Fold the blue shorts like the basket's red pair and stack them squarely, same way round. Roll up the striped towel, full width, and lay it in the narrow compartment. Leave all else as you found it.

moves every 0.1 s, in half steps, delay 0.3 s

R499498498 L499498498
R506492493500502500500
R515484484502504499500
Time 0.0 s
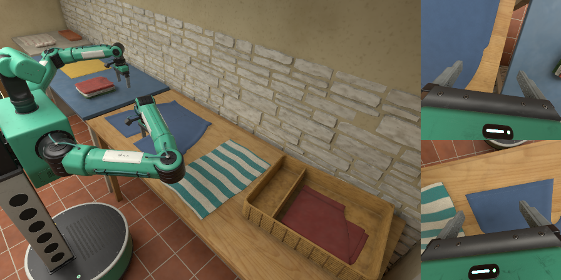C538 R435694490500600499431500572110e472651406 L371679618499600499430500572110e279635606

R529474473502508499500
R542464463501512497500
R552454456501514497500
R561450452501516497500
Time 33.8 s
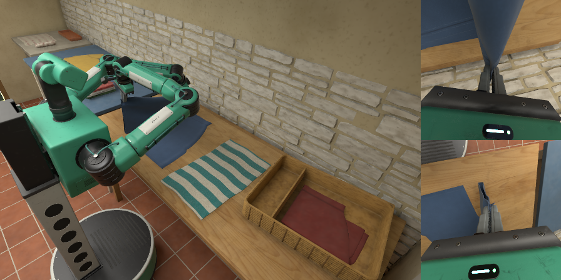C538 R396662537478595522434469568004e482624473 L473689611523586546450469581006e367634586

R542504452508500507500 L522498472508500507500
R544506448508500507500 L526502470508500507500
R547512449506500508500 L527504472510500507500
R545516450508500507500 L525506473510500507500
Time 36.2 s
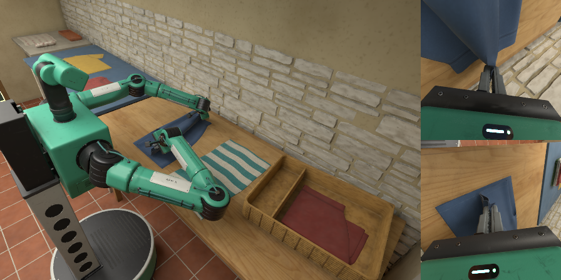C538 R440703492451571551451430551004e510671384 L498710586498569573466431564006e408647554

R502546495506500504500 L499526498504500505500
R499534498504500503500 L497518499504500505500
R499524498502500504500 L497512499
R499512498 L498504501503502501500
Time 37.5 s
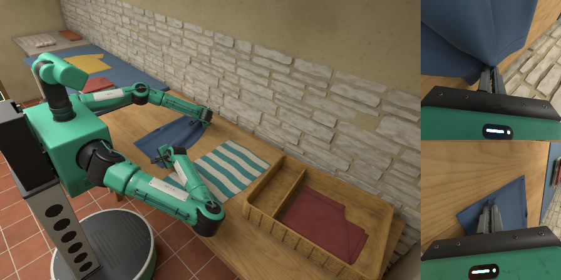C538 R442719490447565555455424547004e506679374 L500720585494564577471425560006e414655547

R458426542492500493500 L496494502492500493500
R454422543494500492500 L494492505492500493500
R452424544495500494500 L491490504492500493500
R452428544493500494500 L490484507492500493500
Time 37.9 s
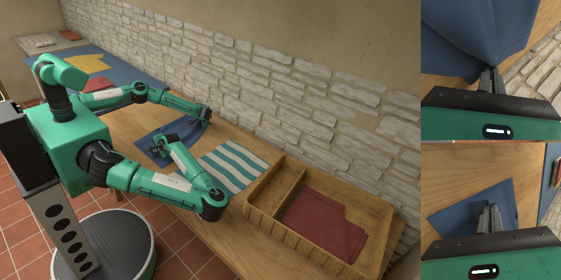C538 R435708497449569552453427550004e510677386 L499719585496567574469429563006e412655549

R454432543493500494500 L487476510492500493490
R454434543492498493500e495446608 L481468516492500493500
R454438543492498493500e490444602 L474462521492500493500
R454446543494500492500e483446596 L471454527492500493500e465466538
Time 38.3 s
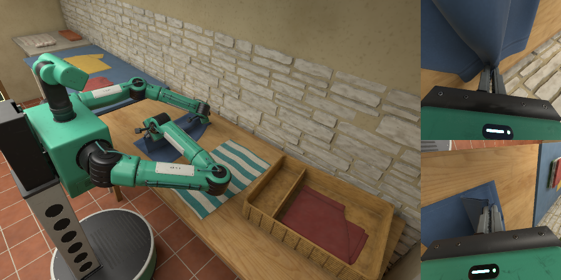C538 R426692506453574548449433553004e513670410 L498717586500571570465434567006e409652554

R454456543495500494500 L466448531492500493500e460464541
R454460543492500493500 L461442536491500491500e452460544
R454460543492500493500 L459446539491500491500
R454458543494500492500 L456450543494500492500
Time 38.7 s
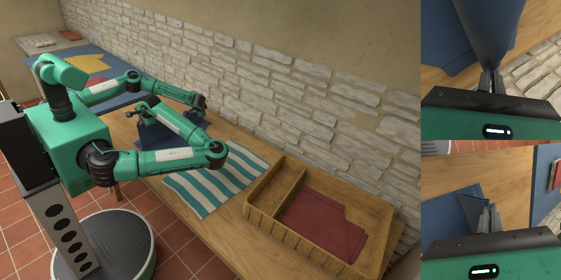C538 R417680516457579544445439557004e511659432 L493709591504575566462440570005e402645562

R454460543495500494500 L456458543492500493500
R456458543492500493500 L456462543492500493500
R456456543492500493500 L459462544492500493500
R461458536495500494500 L462466537495500494500e455484526
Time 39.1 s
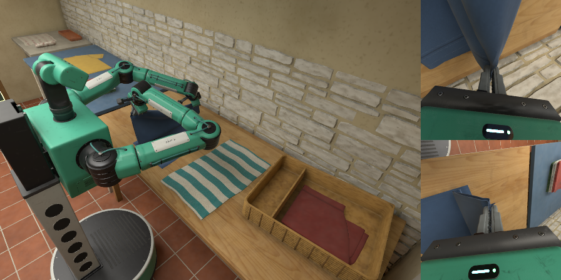C538 R408672525462583540442445560004e504648450 L485699600508578562459446573005e390637572

R467464529496500495500 L468470530496500495500
R478470519496500497500 L476476520496500497500
R484480514 L484482514496498497500
R496494502 L496494502
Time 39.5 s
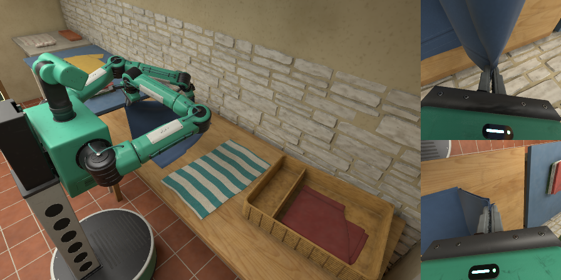C538 R399664534466587535439451562004e494638464 L477692609512580558456452576005e378633579

R507506490 L507504490502500499500
R515518480503500501500 L516516482504500503500
R521524475504500503500 L522522476504500505500
R528532469504500505500 L528528469504500505500
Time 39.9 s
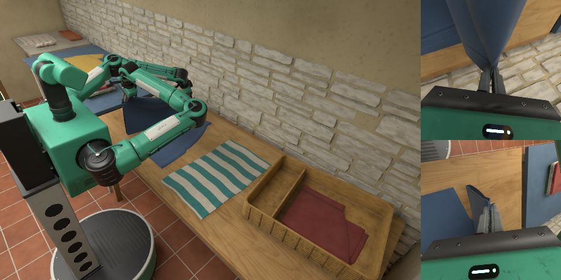C538 R397661536467588534439452563004e490635468 L474690611513581557455454576005e374632582

R532536465504500505500 L530530464506500504500
R533538462504500505500 L531532463506500504500
R531538463504500505500 L531530463507500506500e553520467
R531538463505500506500 L531532463505500506500e551518463
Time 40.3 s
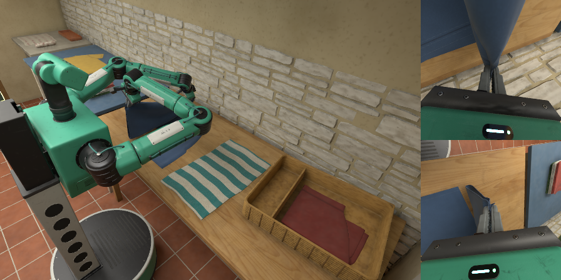C538 R402667531464586537440449562004e496640463 L479695606510580559456450575005e380634579

R531536463507500506500e536540435 L532534465504500505500
R531536463507500506500 L530536466506500504500
R530536464504500505500 L529534467507500506500
R530536466504500505500 L526536470507502506500
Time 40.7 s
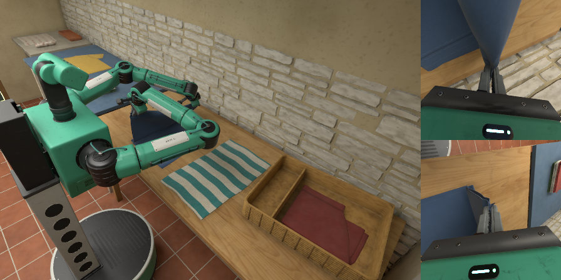C538 R409675524461583540442444560004e503649452 L486702599507578563459445573005e390638573

R530536466504500505500 L524534471507502506500
R532538465505500506500 L523532474506500504500
R530538466507500506500 L519528475506500504500
R530542464507500506500 L518526481507500506500
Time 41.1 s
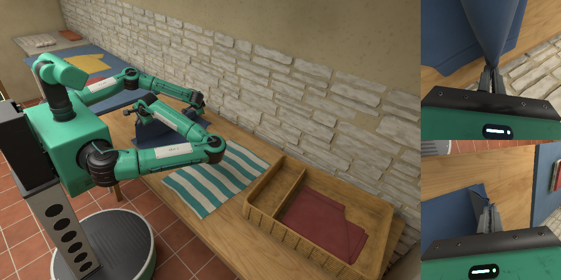C538 R416683517458580543445439557004e509657438 L492710592504575566461440570005e399643565

R530544464504500505500 L515520484507500506500
R530546466504500505500 L509516487505500506500
R530544466507500506500 L506512489504500505500
R530546466507500506500 L504508494506500504500
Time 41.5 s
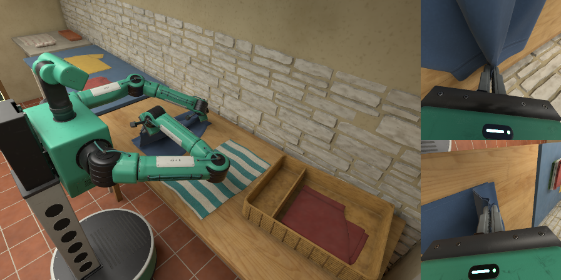C538 R423692509454576547447434554004e512666422 L497716587501572569464436567005e406649558

R530546466504500505500 L503504496507500506500
R529548467504500505500e491516418 L501502497507500506500
R530548466505500506500 L499502498507500506500
R530548466507500506500 L497500499507500506500
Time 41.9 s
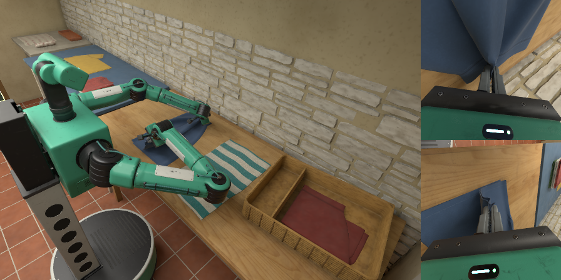C538 R430702502451572550450430551004e512674404 L499719585498569572466432565005e410653553

R531548468506500504500 L497498499505502506500
R527542472504500505500 L497498499504502505500
R520536477504500505500 L496498502504500505500
R514526482
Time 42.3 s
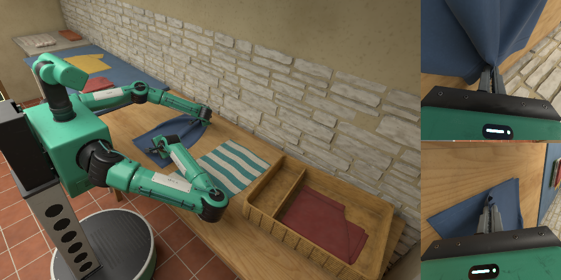C538 R437713495449567553453426548004e510677386 L499720585495566575469428562005e412655549

R511518486 L497498499503500501500
R504510494501500502500
R499502498
hold
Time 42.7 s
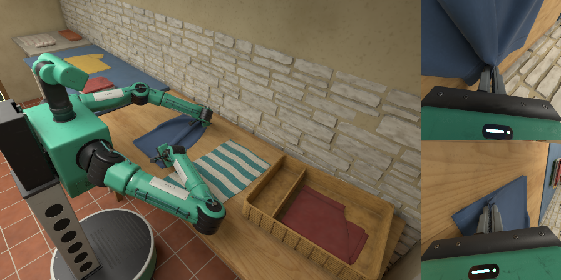C538 R441720490447565555455424546004e506678375 L499720585494564577471425560005e413656547

hold
hold
hold
hold
R495494503500500500514 L495492504500500500513
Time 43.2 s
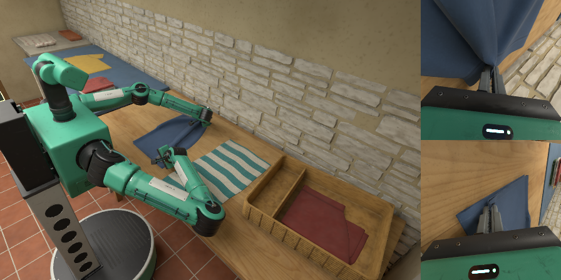C538 R442721490446564555456423546004e506679373 L499720585494564577471425560005e413656547

R490488507500500500534 L493488508500500500533
R487482510 L492484511
R487482510499500498525 L491482513500500500520
R487482510 L490480516e497486504
R489484510500500500520e507496519 L489480514500500500519
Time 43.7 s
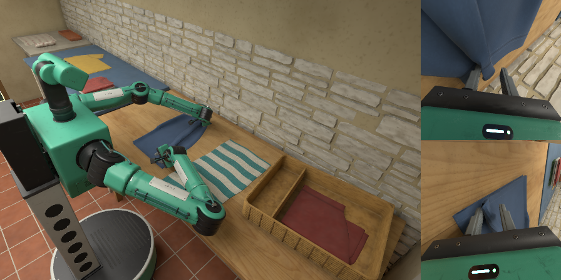C538 R441719490446564555456423546037e506679374 L499718586494564577471425560038e413655548

R487482510 L491480513
R489486510 L492482511
R492490506 L494490507
hold
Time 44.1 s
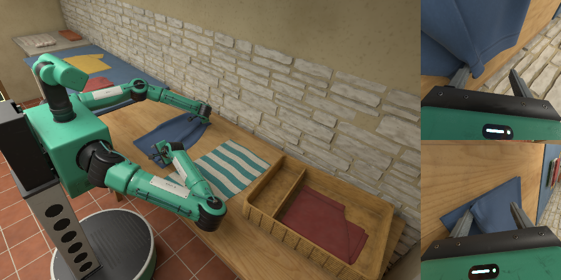C538 R439715493447564555455423546076e507678378 L497714589494563577471425559076e412652550

hold
R502498495499500498500 L499498494498500496500
R507498488496500497500 L506500489495500494500
R515498480496500495500 L511500482491500491500
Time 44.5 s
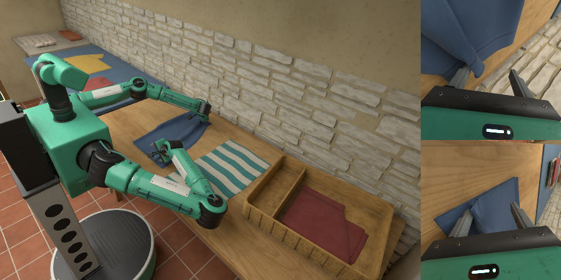C538 R438714494446564555455423546076e508678380 L497713590494564577472425560076e411650551

R521498475495500494500 L517502475489500490500
R523500474491500491500 L517502470485500487500
R523500474488500488500 L517500470484500485500
R522500476484500485500 L517498475484500485500
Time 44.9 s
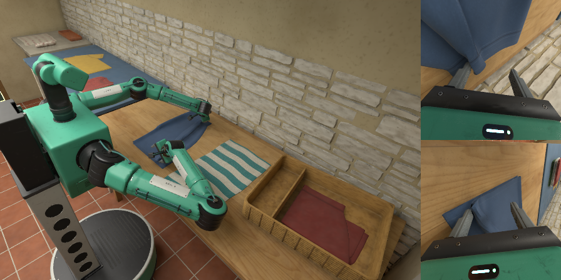C538 R441714491448566554454425548076e508676377 L499713587497567574468429563076e411650551

R520500477483500483500 L517500475484500485500
R517500479483500483500 L514500478487500486500
R514500482484502485500 L511498482488500488500
R510500489488500488500 L507496486489500490500
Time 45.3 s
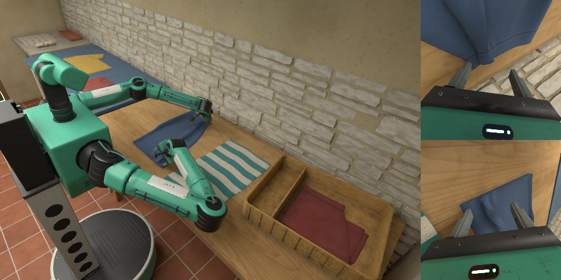C538 R446714485454576547447434554076e507673374 L504714581504575566461440570076e410650552

R506498493492500493500 L504496489492500493500
R500498496496500495500
hold
L497498499499502498500
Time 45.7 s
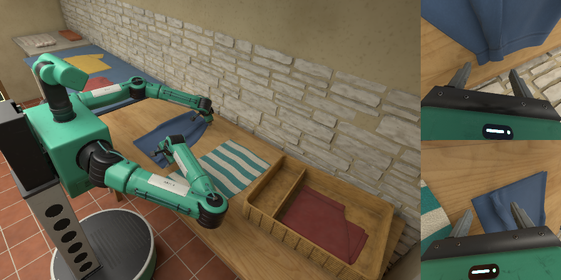C538 R449714482462584539442445560076e508670376 L506714578510580560457450575076e409650553

hold
hold
R501490506497504499500 L484484503496502500503
R505482511494510496504 L469470505491506500506e472472535
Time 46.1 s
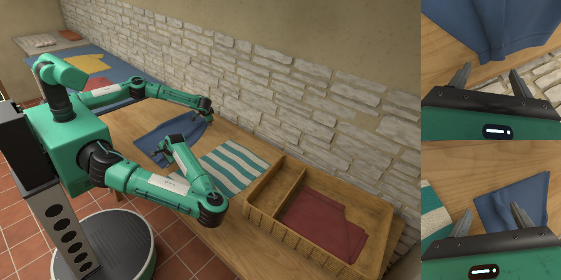C538 R450714482463585538441447561076e508670376 L507714577511580559457451576076e409650554

R508472516490516493500 L453452509487512500500
R510466522488520493506 L442440509481518502504
R513462527485524492500 L433434512477520502500
R513462533484526490503e519472569 L426436512475522503504
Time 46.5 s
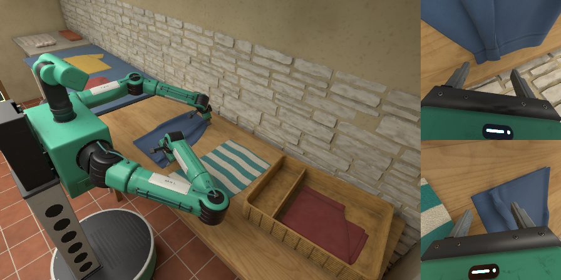C538 R451712483466586537443450565080e509669378 L503710578513583555459454579082e405647558

R512466536484528490500e516470572 L424452511475524503500
R512472536484528490503 L423470510478524504500
R512478536484528490500 L423486510484528508500
R509486538484528490500 L421498510490530511500e432500538
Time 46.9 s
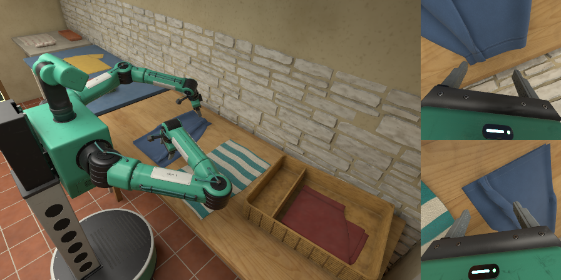C538 R454704489478592533453461579086e512665390 L489698580519590538472468590090e389639573

R508492540486528493500 L423500510494532511500
R507496543488530499503 L423500510494532511504
R505500544489532501500 L423500510495532513500
R502500547491532500500 L423502510495532513500
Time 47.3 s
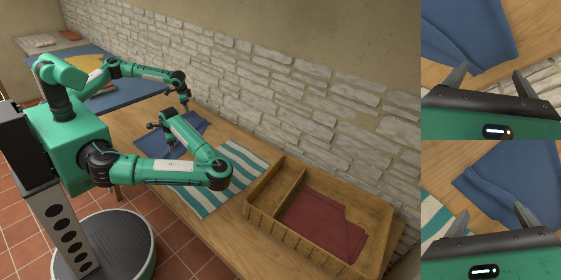C538 R457701497491596525469473591089e514660406 L473695582520595524493477597090e372637584

R499500551491530500500 L425500509494530511500
R499502554491532500503 L422500508494530511500e438502518
R497506554489532501500 L424502507494532511500e439502515
R495506555490532502500 L426502506494532511503e444504513
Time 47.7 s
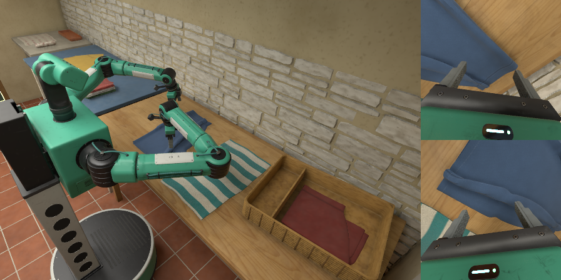C538 R458701507496598519490481598092e513658420 L458696584517597516518481596094e358638590

R493508561492532502500 L426504506494532511500
R491512561491532500503 L423504505495532513500
R490516564491532500500 L423506505495532513500
R488516565491530500500 L427506503494532511500
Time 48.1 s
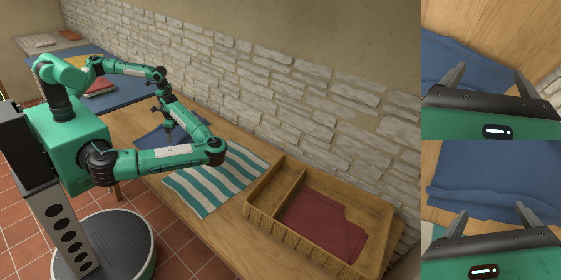C538 R457702519498599511514489598095e510657434 L442697586512599509541487590097e344638594

R488518561492528502500 L433508503496528511500
R489520556492526502500 L439506502496526511503
R492518544494520501500 L453504500497520508500
R494512529497514499500 L467502500498514505500
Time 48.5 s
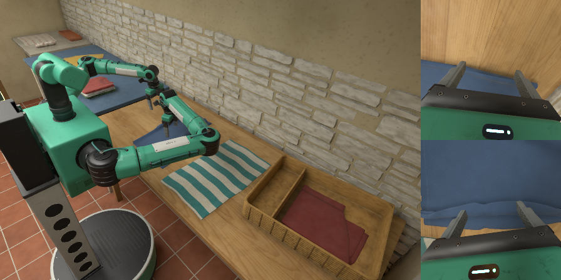C538 R455706533500600504536496593098e504657450 L426698587505600503562495578097e332641595

R496504515500508500500 L483502497499508503500
R499500503
hold
hold
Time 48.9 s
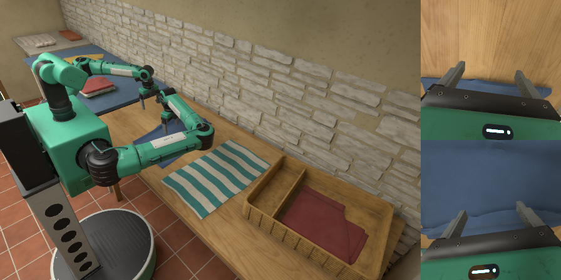C538 R453710542500600500548500588098e499658460 L417700588501600500572499570100e324642596

L499498498
hold
R501498497
R502498495 L502498495
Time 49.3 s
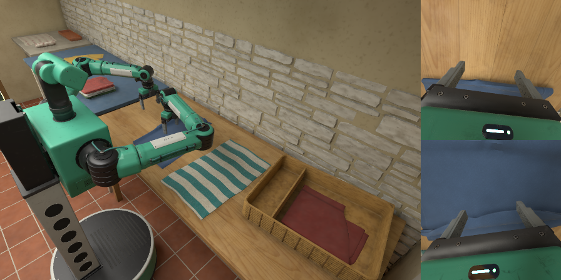C538 R453710542500600500549500587098e498659461 L417700588500600500572500569100e323642596

Le506494499
hold
R501496497
hold
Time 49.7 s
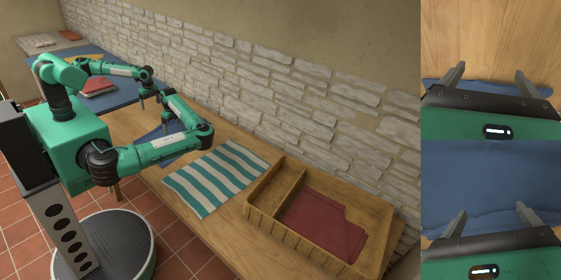C538 R454710542500600500549500587098e499659460 L417700588500600500572500569100e323642596

R501502497499500498500
R501508497
R501514497498500496500
R500522496497500493500
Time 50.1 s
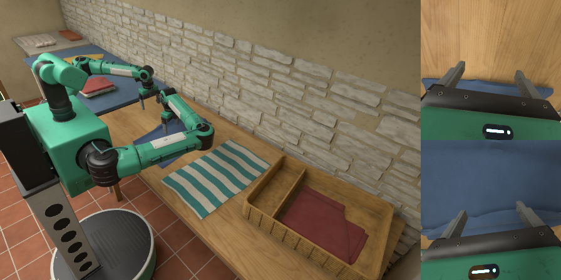C538 R454710542500600500548500587098e499659460 L417700588500600500572500569100e324641595

R502528495496500491500
R504534494496500491500
R506536493496500491500
R506536493493500490500
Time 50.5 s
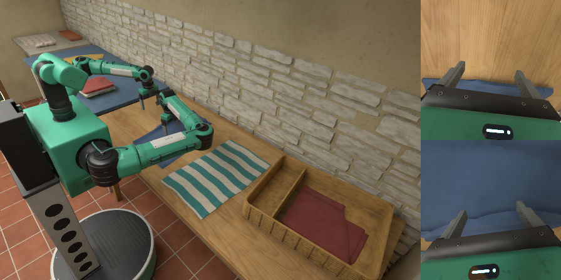C538 R454714542504600498548500588098e498659461 L417700588500600500572500569100e324641595

R509528491494500492500
R516514486
R523504478
R528500476502500499500
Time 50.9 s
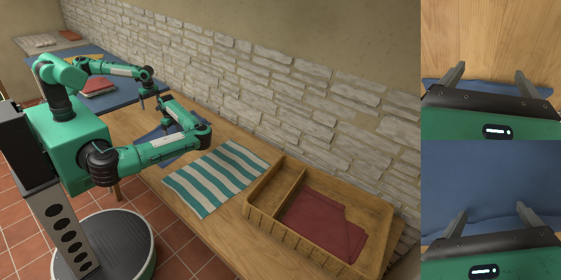C538 R455721541511599494548500588098e496661463 L417700588500600500572500569100e324641595

R530498475
R530498475
R530498475
R531496477
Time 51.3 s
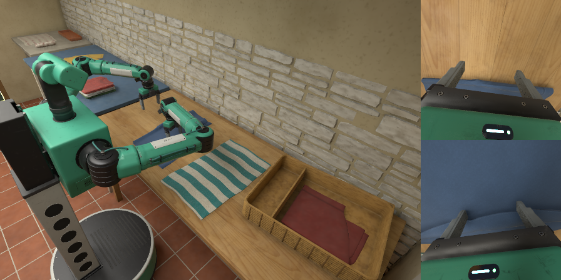C538 R460723537512599494548500588098e499662460 L417700588500600500572500569100e324641595

R531496477
R528496476
R527494477500502500500
R527490478501506502500
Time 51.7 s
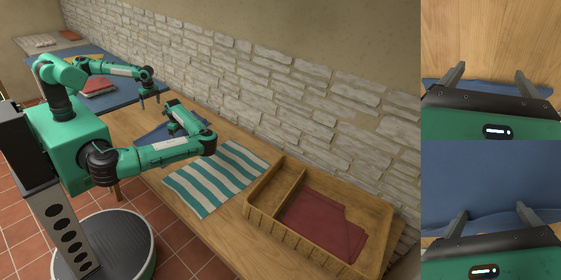C538 R467722532512599494548500588098e502661454 L417700588500600500572500569100e324641595

R527484478502510504500
R525480477502510504500
R519474480502512504500
R515472484504514505500
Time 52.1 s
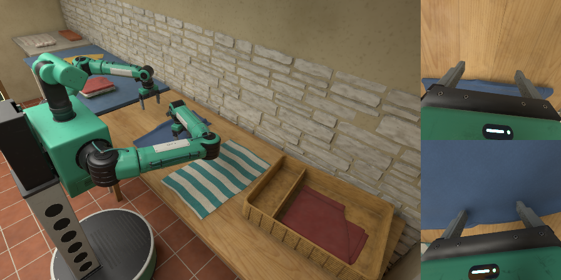C538 R473721528511599494551500586098e505661448 L417700588500600500572500569100e324641595

R510470489505514506500
R507468488506516508500e508490479
R504466489506516508500e507486481
R503468492505514506500
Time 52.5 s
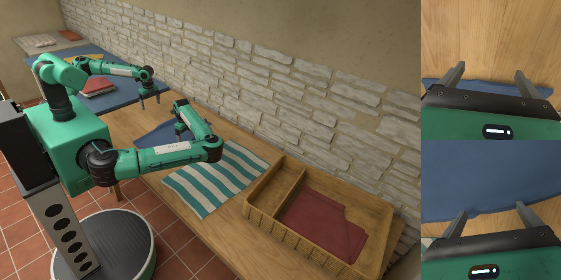C538 R477716525507600495559500581098e508659442 L417700588500600500572500569100e324641595

R500472496504512505500
R498476496504508505500
R498484496504506503500
hold
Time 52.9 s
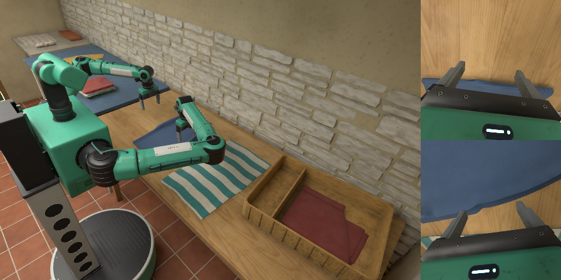C538 R478710523502600499567500574098e510657437 L417700588500600500572500569100e324641595

R499496498
hold
hold
R497502499 L507498488
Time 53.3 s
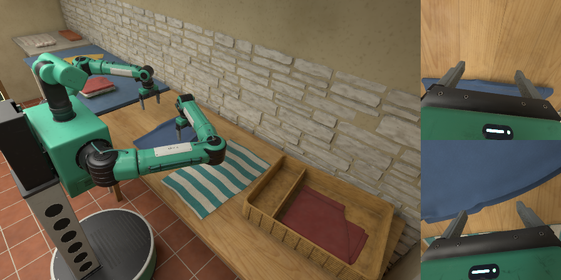C538 R477707523500600500570500572098e510656435 L417700588500600500572500569100e324641595

R494506501500500500495 L517498475500500500496
R492512502 L528502461
R490514502500502500492 L535504453500500500496
R488516503 L541510446
R487520501500504500495 L540514444500500500496e556498496
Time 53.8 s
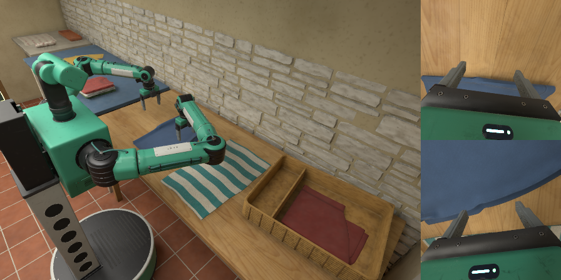C538 R477708523500600500570500572093e510656436 L419700585500600500572500569096e326641595

R487522501 L537520447
R490520502500502500500 L535522453500500500496
R494520501 L532528459
R496520500500502500497 L527530463500500500497
